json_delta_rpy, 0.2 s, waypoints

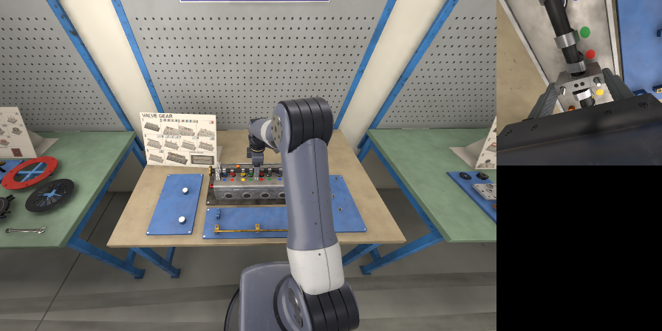R 568 116 155, -1 0 -100, -100 -1 1, 75. Base. Head 0 48. Camera 20 154 778, 67 0 -74, 0 -100 0

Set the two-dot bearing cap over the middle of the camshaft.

{"arm": {"position": {"x": -0.1, "y": -0.2, "z": -0.8}, "rotation": {"roll": 0.0, "pitch": 0.1, "yaw": 0.0}, "grip": 0.80}, "base": {"forward": 0.1, "left": 0.0, "turn_left": 0.0}, "head": {"pan": -0.1, "tilt": -0.1}}
